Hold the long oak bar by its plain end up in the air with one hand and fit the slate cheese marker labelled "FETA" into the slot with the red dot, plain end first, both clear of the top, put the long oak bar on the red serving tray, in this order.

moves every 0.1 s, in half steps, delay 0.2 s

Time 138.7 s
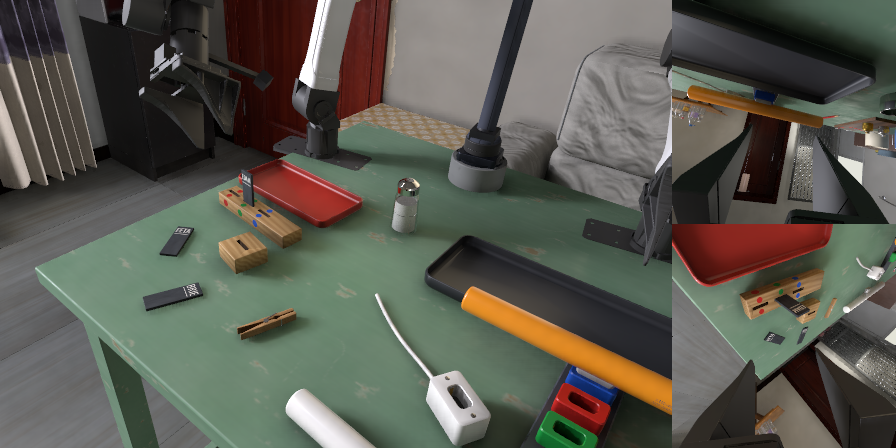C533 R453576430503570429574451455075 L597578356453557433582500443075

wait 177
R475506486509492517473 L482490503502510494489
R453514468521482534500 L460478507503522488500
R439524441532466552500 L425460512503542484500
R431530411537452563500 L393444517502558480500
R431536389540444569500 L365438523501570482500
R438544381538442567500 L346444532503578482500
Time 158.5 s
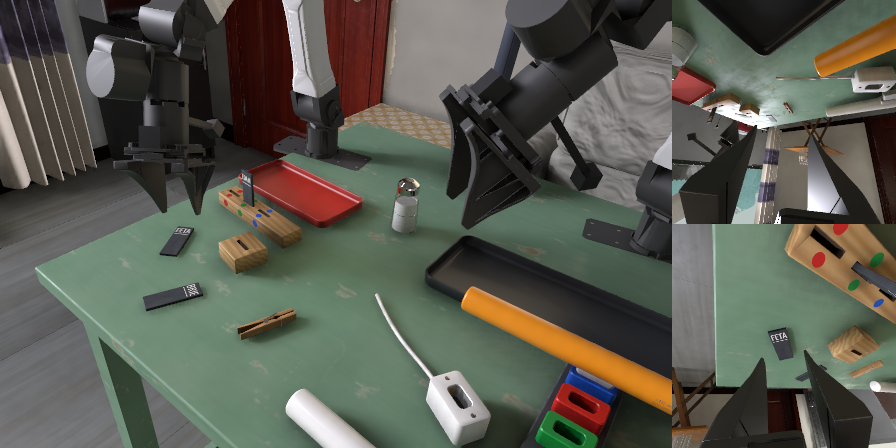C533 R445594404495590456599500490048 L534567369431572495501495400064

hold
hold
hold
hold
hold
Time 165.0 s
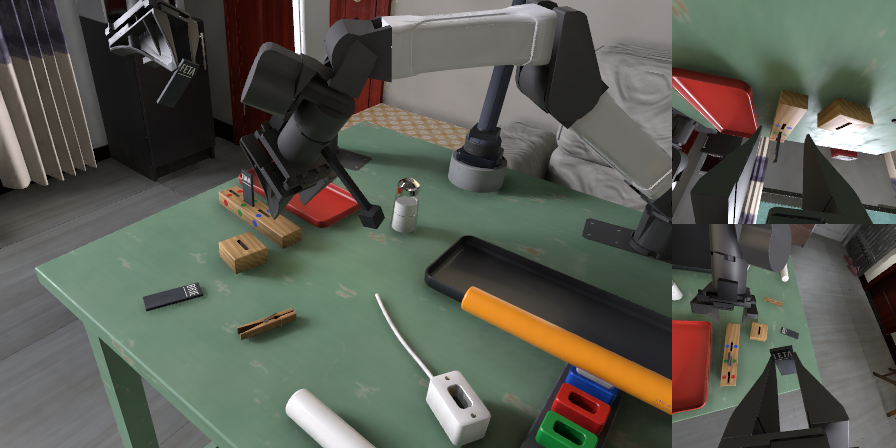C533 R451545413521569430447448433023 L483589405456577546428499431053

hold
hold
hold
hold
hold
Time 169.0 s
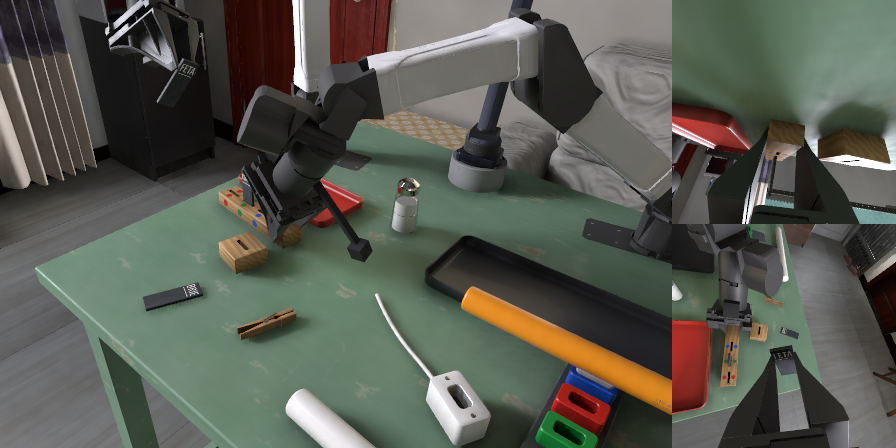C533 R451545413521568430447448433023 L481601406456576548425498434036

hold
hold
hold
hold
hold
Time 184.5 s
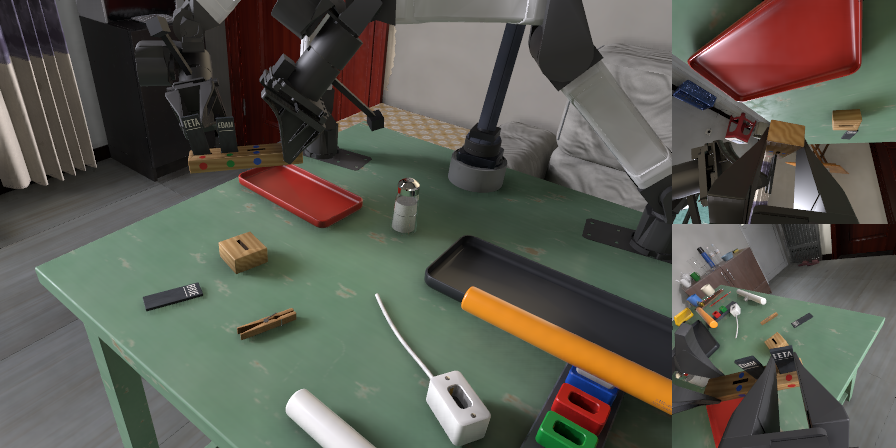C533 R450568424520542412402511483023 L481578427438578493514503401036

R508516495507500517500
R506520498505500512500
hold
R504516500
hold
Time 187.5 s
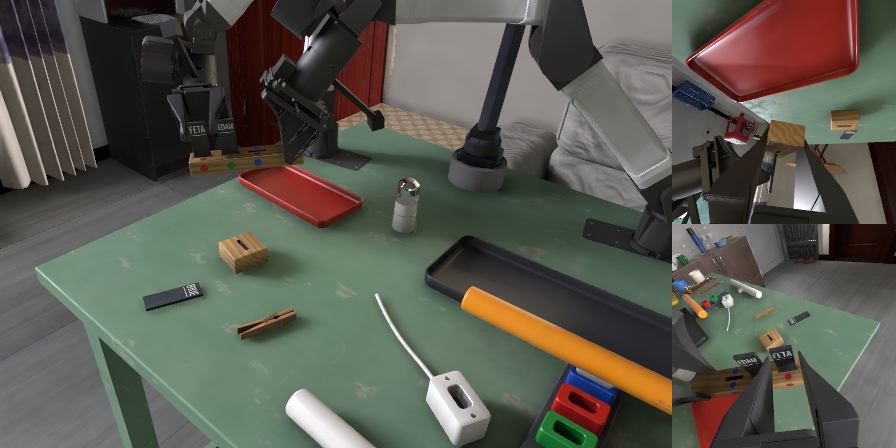C533 R451570423516546413402500482034 L481578426439578492515502401036

hold
R504508502504500502500
hold
hold
hold
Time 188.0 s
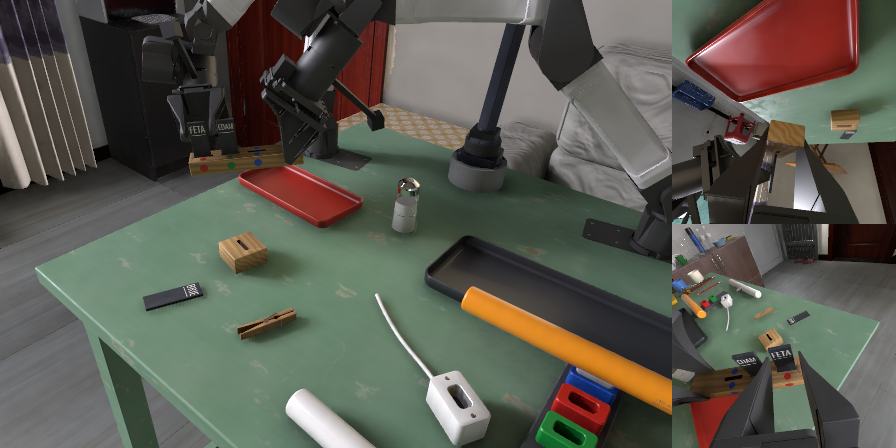C533 R451570423516546413402500483034 L481578426439578492515502401036

R509490507500496500500
R511474515496494496500
R512460527
R505444540 L482470499503500512500
R491436559496502502500 L483470489501516508500
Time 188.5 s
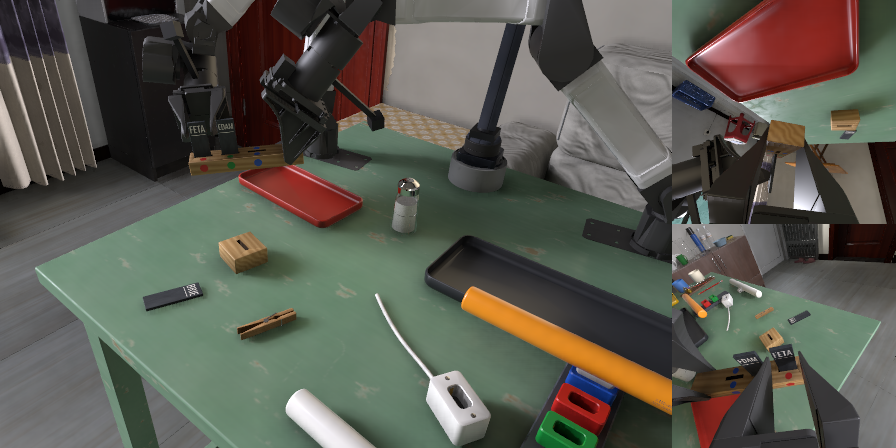C533 R452571423516546413402501482034 L481578426438578492515502401036

R482432576498508506500 L484470477500536506500
R477430584501514512500 L488458457499558510500
R477430584501518516500 L493448436499576516500
R480440574501518516500 L505450431497590518500
R485452559503518516500 L520452444498602522500
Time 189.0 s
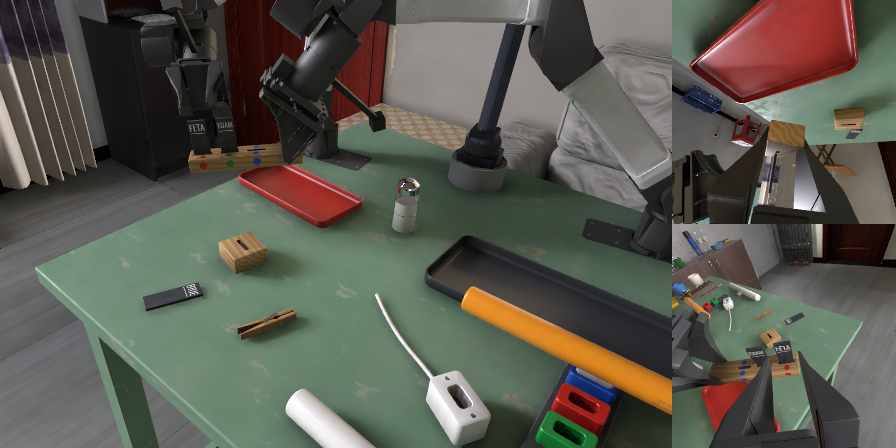C533 R447562433510547412401498487034 L481578425439579498506502400036

R493466539 L532454471500610526500
R500478522 L539462505502616528500
L539480537504614528500
R502492506 L535500561504606528500
L526516578504588528500
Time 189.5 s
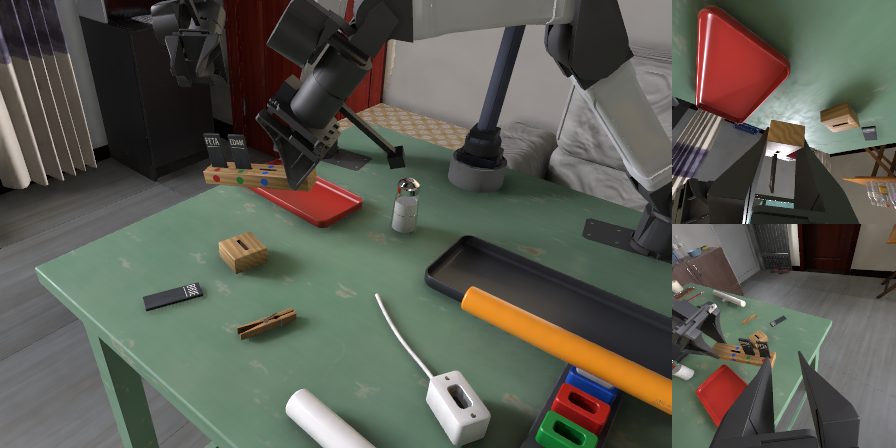C533 R443555444497547412400493499034 L487581412446580524462502408036

L519524583504570526500
L508514580506550526500
L498494572506536528500
L486470555506524528500
L481454536
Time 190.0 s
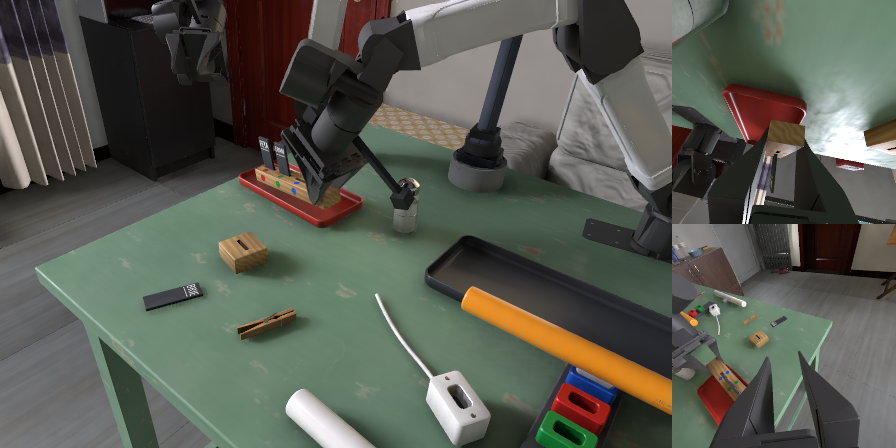C533 R443555444498547412400493499034 L496593420461579547426503433036

hold
L479446516506508522500
hold
hold
hold
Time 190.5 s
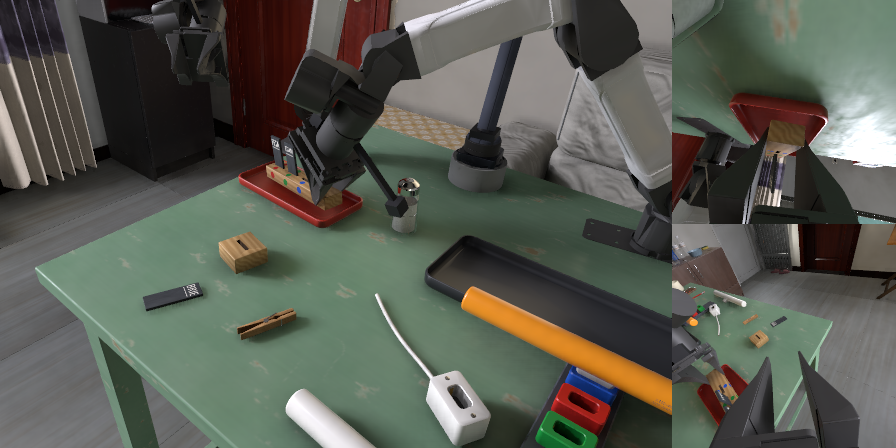C533 R443555444498547412400493499034 L496595425462577550421501439036

hold
hold
hold
hold
hold
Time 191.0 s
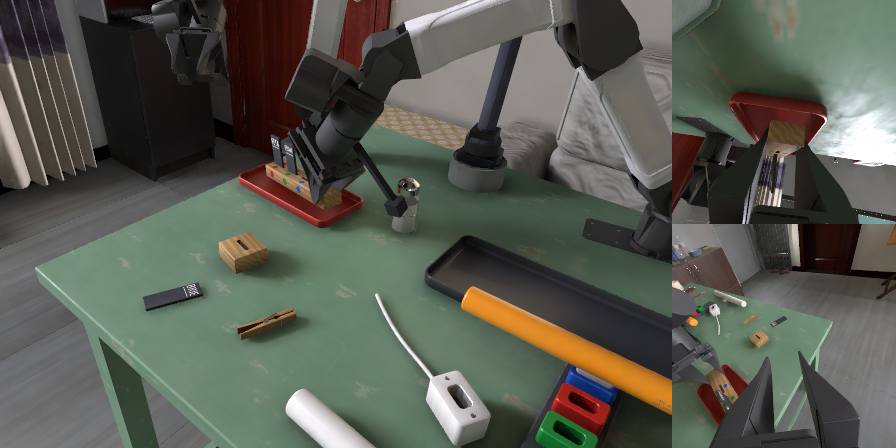C533 R443555444498547412400493499034 L496595425461577550421500439036

hold
hold
hold
hold
hold
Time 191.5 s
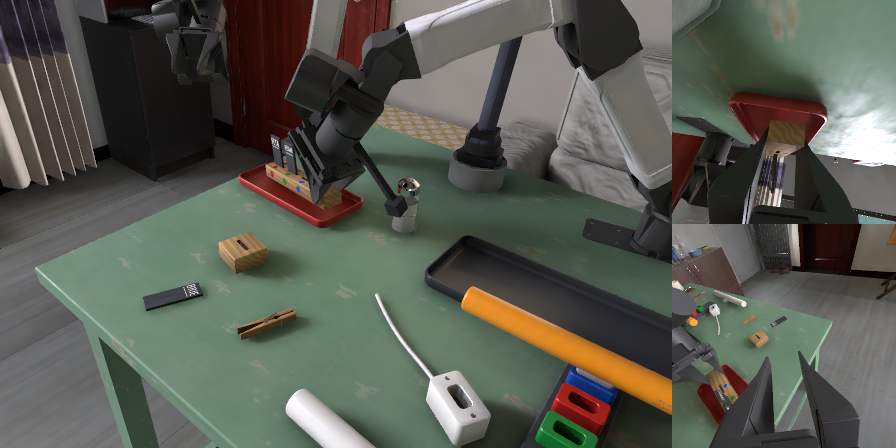C533 R443554444498547412400493499034 L496595425461577550421500439036

hold
hold
hold
hold
L481454516506506520500
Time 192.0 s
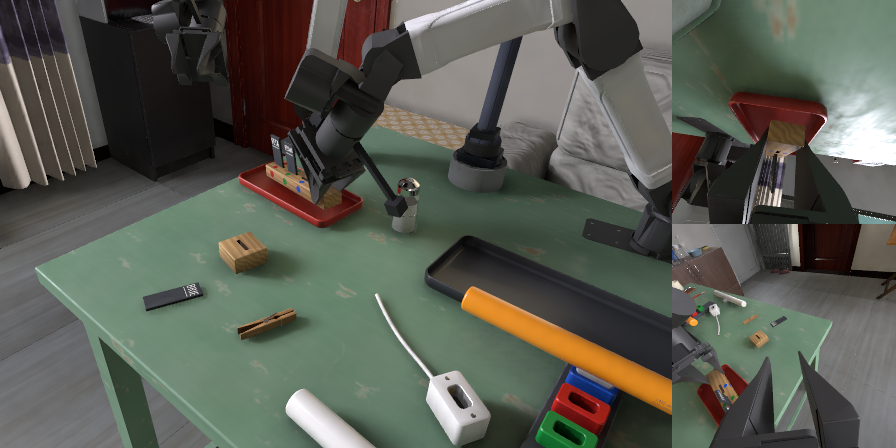C533 R443554444497547412400493499034 L496595425461577550421500439036

L475458516506506522500
L475472518508506521500
L480490520510506519500
L488518521509506511500
L494540521510504505500
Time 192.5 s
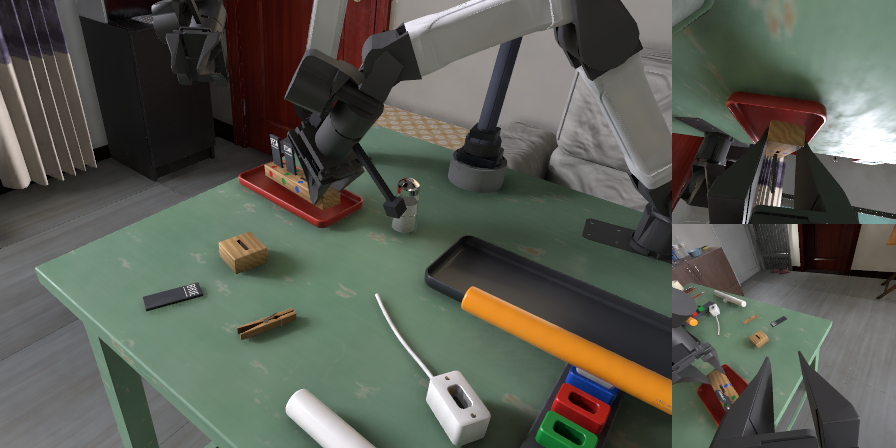C533 R443554444497547412400493499034 L495595425460577550421499439036

L493538519508504503500
L497536516
hold
hold
hold
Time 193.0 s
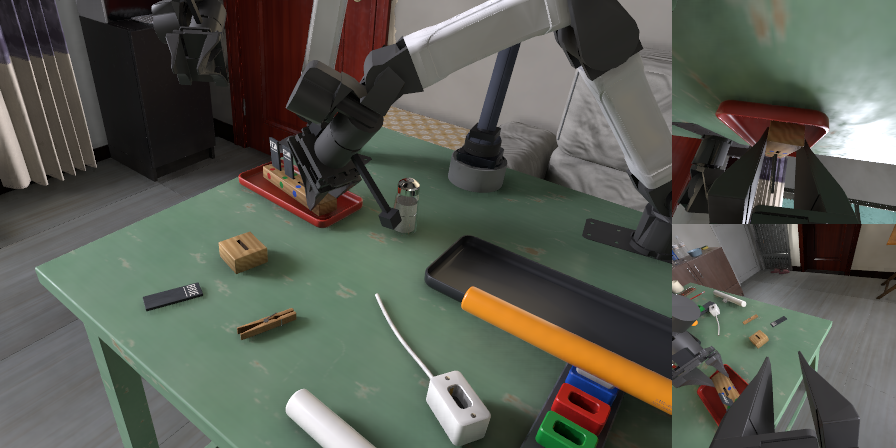C533 R443554444497547412400493499034 L494599427458574552420498440036

hold
hold
hold
hold
hold
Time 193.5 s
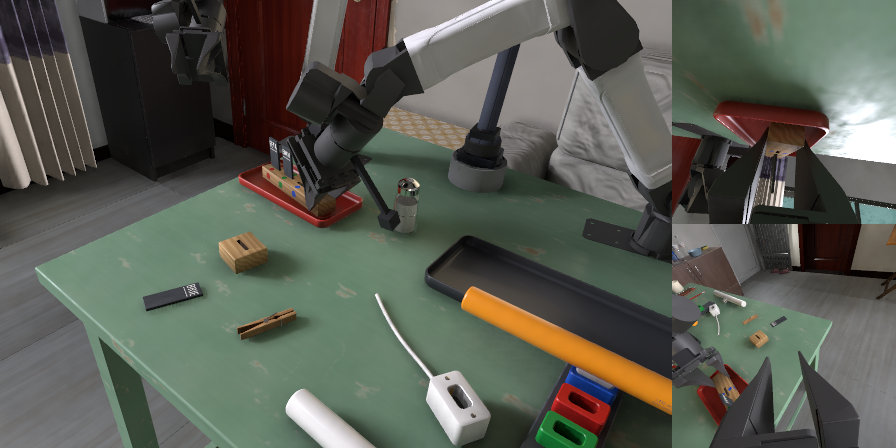C533 R443554444497547412400493499034 L494599427458574553420497440036

L503524510
L498502506502502500500
L494482500500500504512
L492478501500500506500
hold
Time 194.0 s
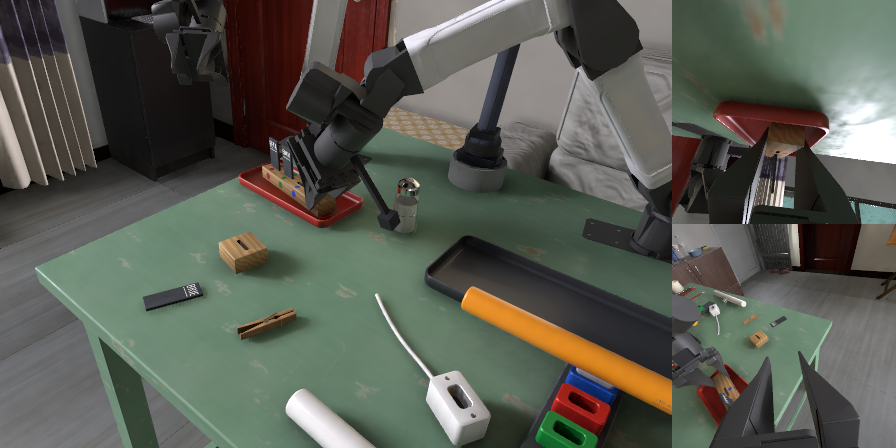C533 R443554444497547412400492499034 L494599427458574553420497440036

L492478503
L494472502
L507442507502502502500
L517406511504502498500
L521364512
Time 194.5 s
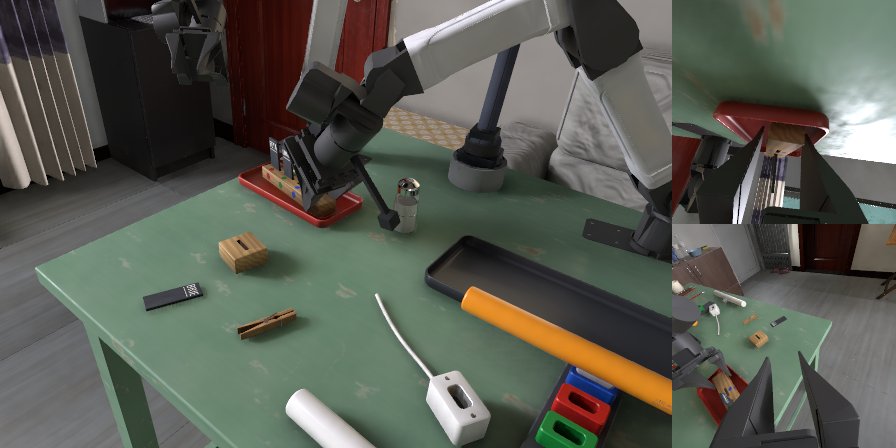C533 R443554444497547412400492499034 L493599427458574553420497440048

L515334513504502502500
L507346511504502502500
L505384512504502498500
L507424513
L513456513503502490500
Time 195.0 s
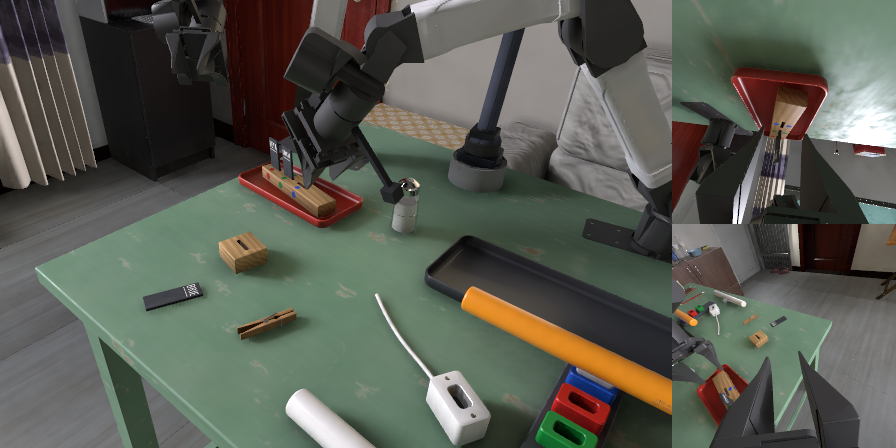C533 R443554444497547412400492499034 L493585427458574553420497440048

L515484513
hold
hold
hold
hold
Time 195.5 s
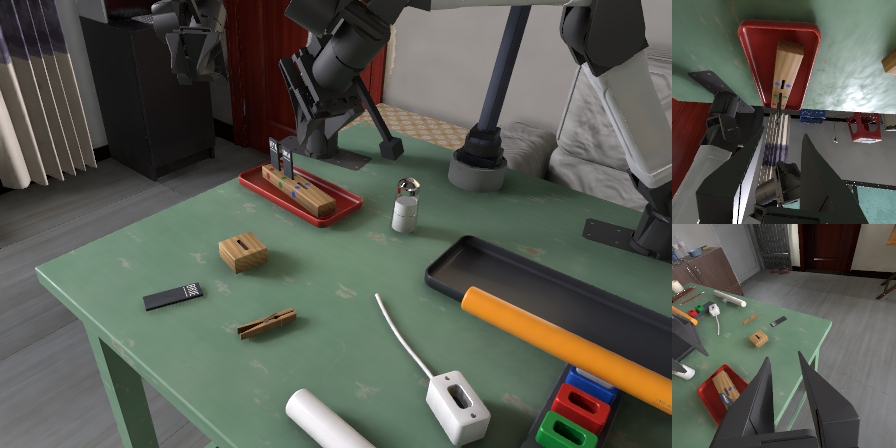C533 R443554444497547412400492499034 L492570426455572553420494440048

hold
L505512514
hold
hold
hold
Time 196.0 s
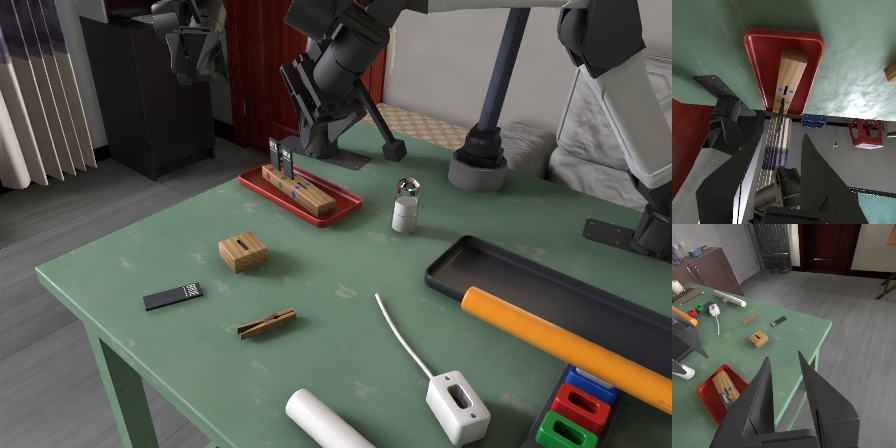C533 R443554444497547412400492499034 L493572426457573553420497440048

hold
hold
hold
hold
hold
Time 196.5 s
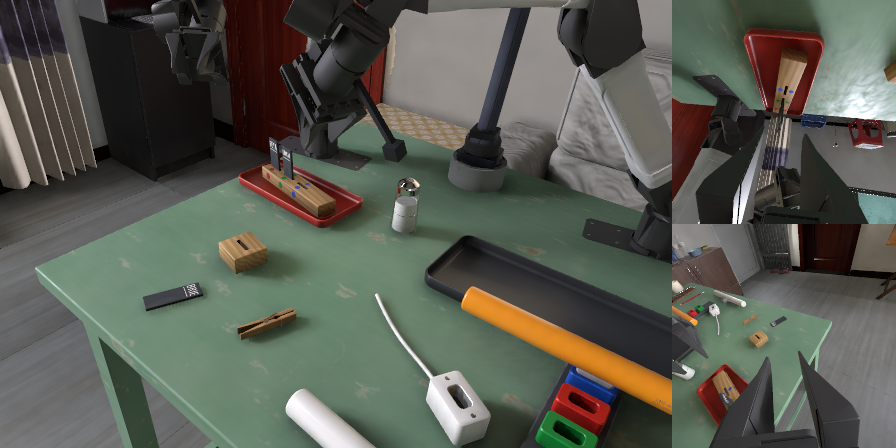C533 R443554444497547412400492499034 L493572426457573553420497440048

hold
hold
hold
hold
hold
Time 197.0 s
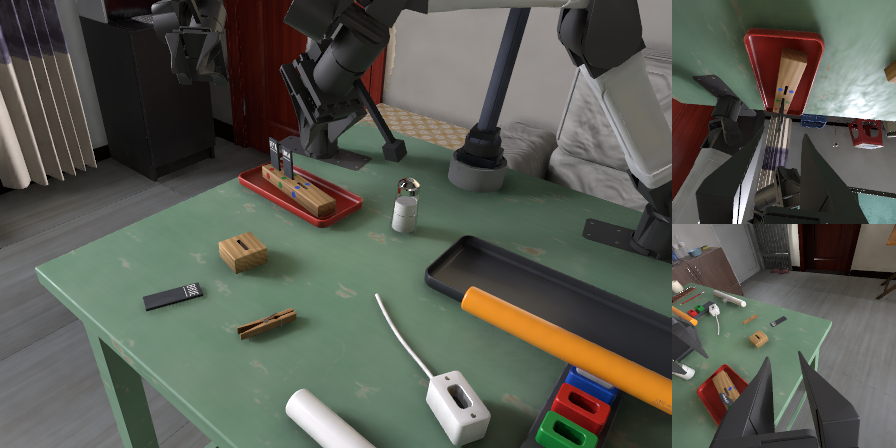C533 R443554444497547412400492499034 L493572427457573553420497440048

hold
hold
hold
hold
hold
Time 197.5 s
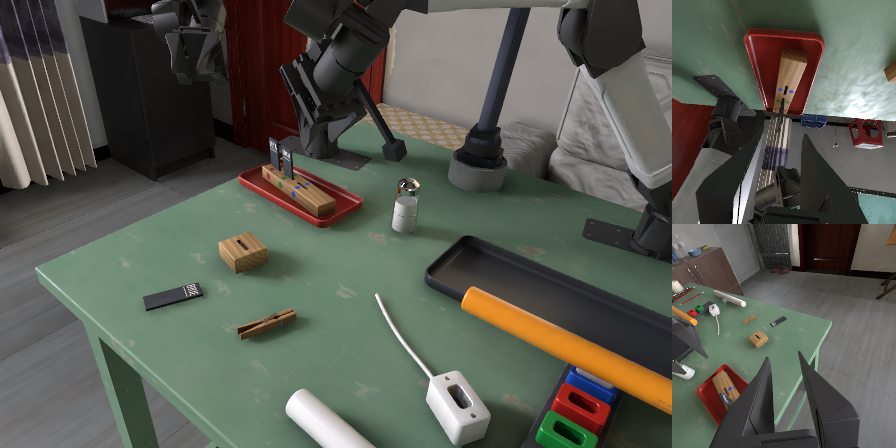C533 R443554444497547412400492499034 L493572427457573553420497440048

hold
hold
hold
hold
hold
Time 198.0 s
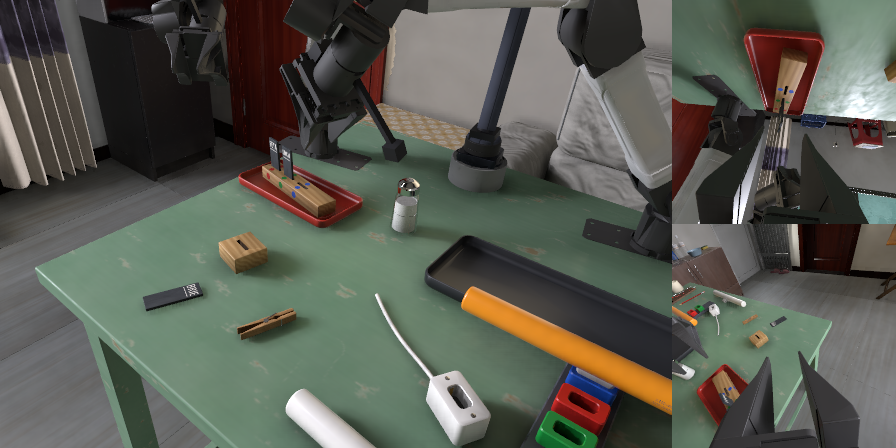C533 R443554444497547412400492499034 L493572427457573553420497440048

done
